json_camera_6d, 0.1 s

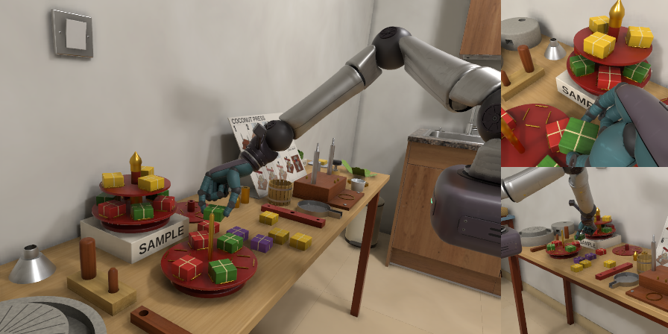R -82 97 779, -17 93 -33, -98 -12 19, 24, tips 15 19 124, 15 71 125, 7 45 63, -10 41 57, -21 41 52. Base. Camera 395, 7 -97 -25
{"arm": {"position": [-0.082, 0.097, 0.779], "rotation": [-0.136, -0.353, -0.925, -0.975, -0.116, 0.188], "gripper": 0.024, "thumb": [0.015, 0.019, 0.124], "index": [0.015, 0.071, 0.125], "middle": [0.007, 0.045, 0.063], "ring": [-0.010, 0.041, 0.057], "little": [-0.021, 0.041, 0.052]}, "base": [0.000, 0.000, 0.000]}

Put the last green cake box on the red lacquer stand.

{"arm": {"position": [-0.124, 0.112, 0.718], "rotation": [-0.082, -0.349, -0.933, -0.987, -0.104, 0.126], "gripper": 0.009, "thumb": [0.016, 0.030, 0.122], "index": [0.016, 0.060, 0.123], "middle": [0.007, 0.045, 0.063], "ring": [-0.010, 0.041, 0.057], "little": [-0.021, 0.041, 0.051]}, "base": [0.000, 0.000, 0.000]}
